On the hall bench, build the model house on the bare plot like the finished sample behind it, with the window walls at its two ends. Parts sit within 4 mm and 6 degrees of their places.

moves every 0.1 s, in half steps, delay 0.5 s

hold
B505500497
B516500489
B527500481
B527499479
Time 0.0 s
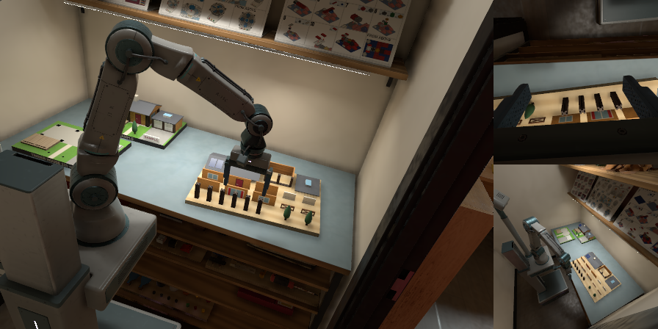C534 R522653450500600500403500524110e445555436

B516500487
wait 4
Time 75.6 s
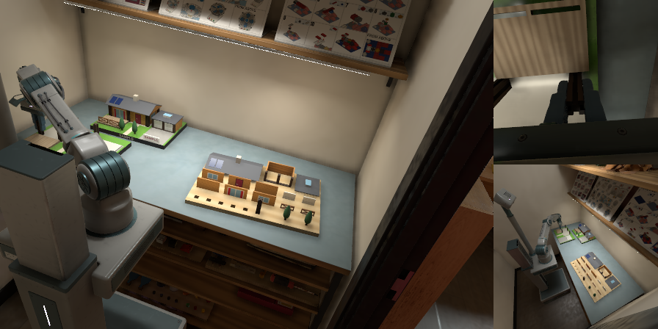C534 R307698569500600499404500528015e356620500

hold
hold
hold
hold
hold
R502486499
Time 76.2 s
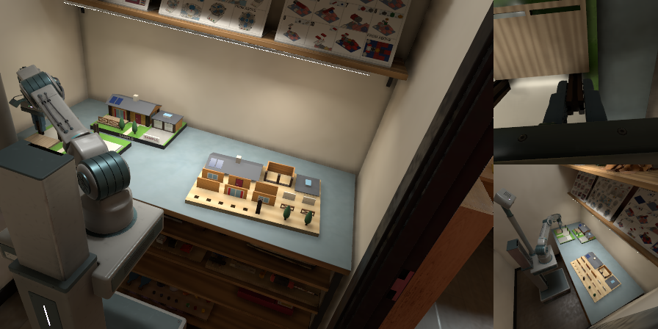C534 R307699569500600499404500528032e356620500

R502470499
R500452500
R503442500
R521440494
R542448486
R566458475
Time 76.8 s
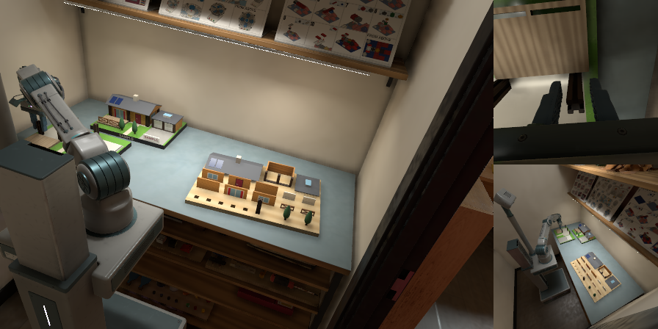C534 R307695569500600499404500528032e356618499

R589468468e528404454
R602476466502498499500
R603482464
R605488463
R605492463
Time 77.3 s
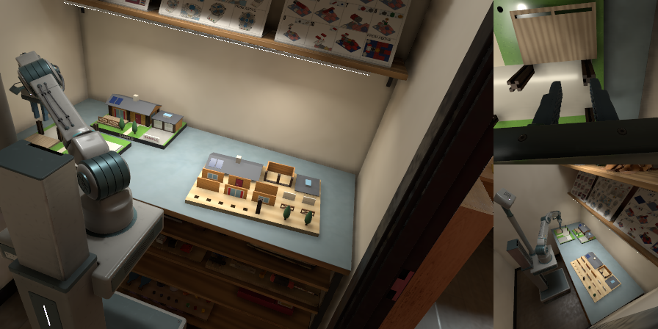C534 R315682566500600499404500528032e360603494

R605494463499500498500
R605494463
R605496463499498498500
R605498463
R603498464e546464475
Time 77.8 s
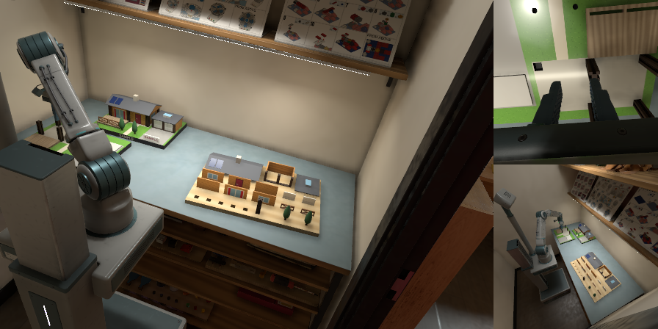C534 R342678556500600500404500527032e372581484

R603498464e545466476
R602500463e549468478
R605500463e550472480
R605502463500498500500
R603502464
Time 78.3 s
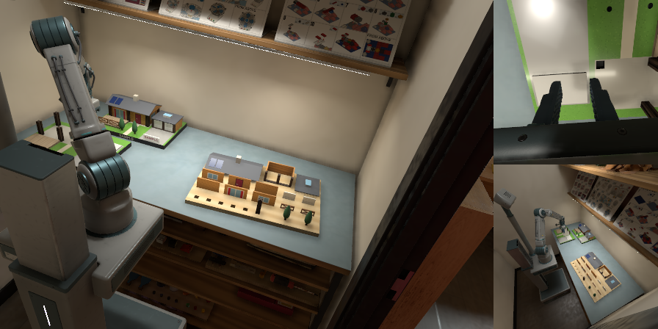C534 R371677546500600500403500526032e386568477

R603502464
R603502464
R604502462499498498500
R605502463
R603504464
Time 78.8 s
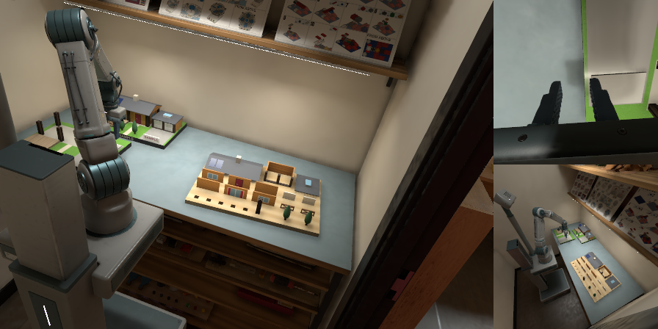C534 R398678536499600500403499525032e400561471

R603504464
R605504463
R604504462e527498500
R604506462500498497500e525500506
R602506463e528502511
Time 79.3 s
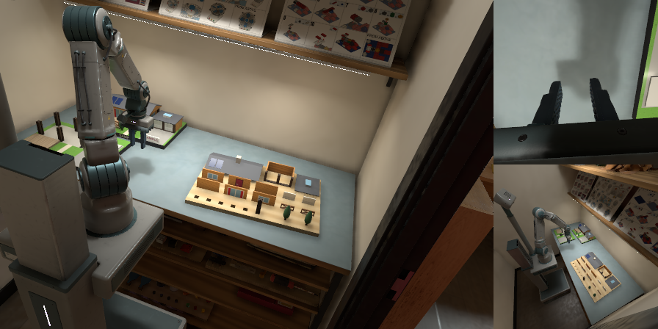C534 R426679526500600500403500524032e412557468

R605506463e534504515
R605506463500500500500e534508519
R605506463500498500500
R602506463
R603506464
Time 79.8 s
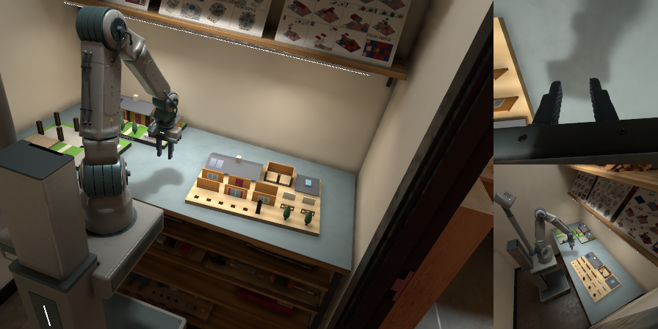C534 R454680516500600500403500523032e421556468

R604506462
R605506463
R604506462499498498500
R602506463e558526527
R602506463e561528524
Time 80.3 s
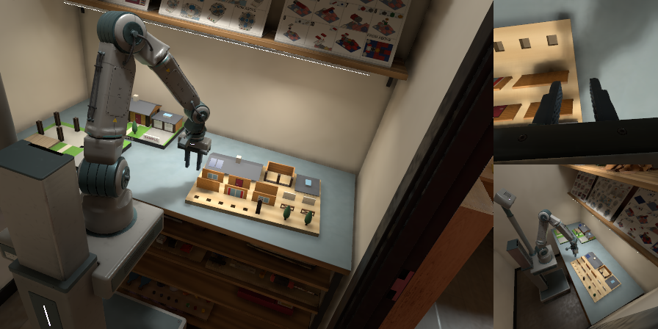C534 R482682506500600501402499522032e432559474

R603508464500500500500e567532519
R602510463e570534513
R599510465500498500500e569534508
R593508467e565534506
R580508473e555532503
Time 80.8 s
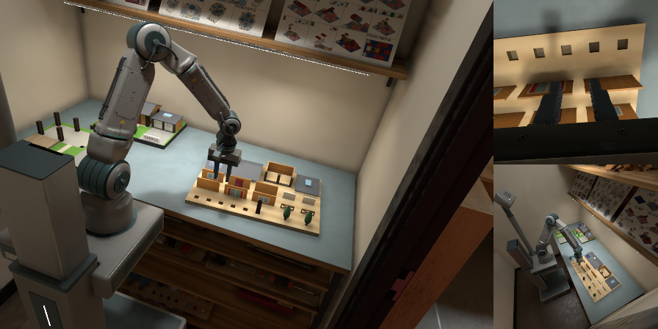C534 R510683496500600500402500521032e448565480

R563508477e544526499
R542508483e532518499
R527508490e520512500
R512508496e510508500
Re503504500
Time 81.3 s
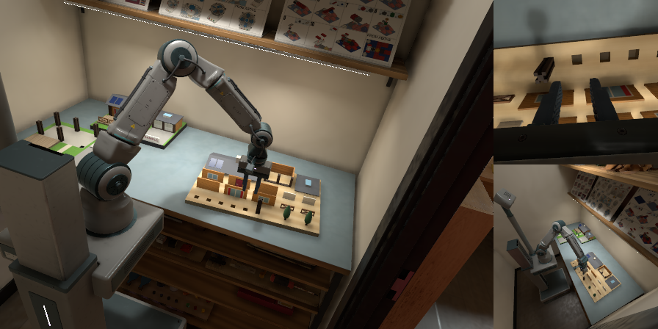C534 R535685487499600500402499520032e466575482

R498502501
hold
hold
R500500500
R500502500
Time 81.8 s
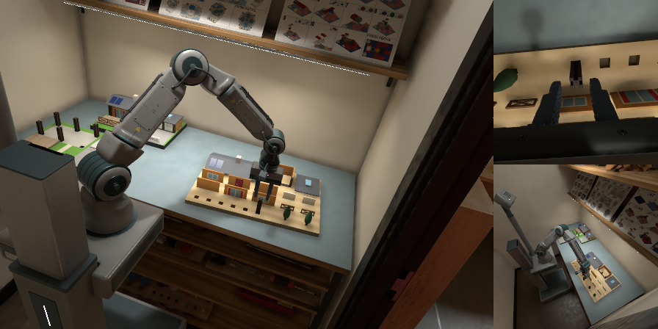C534 R542687485500600500402500520032e471578482

R500512500
R500526500
R499540498
R499546498
R499540498
R500528500
R499516498
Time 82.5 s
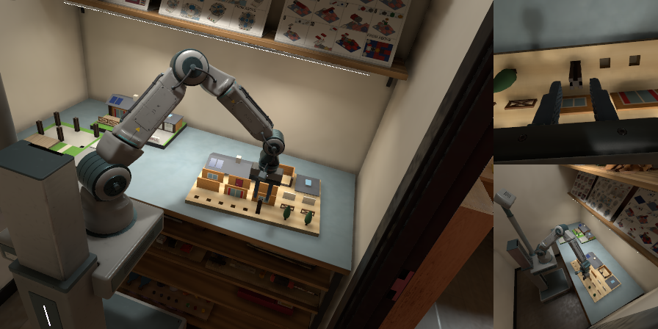C534 R542689485500600500402500520032e472579483

R500508500
hold
R500500500
R500500500500498500467
hold
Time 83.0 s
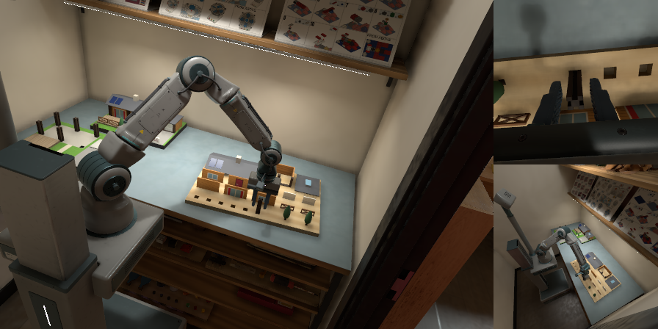C534 R542699485500600500402500520032e476583484

R500500500500500500500
hold
hold
hold
R500490500
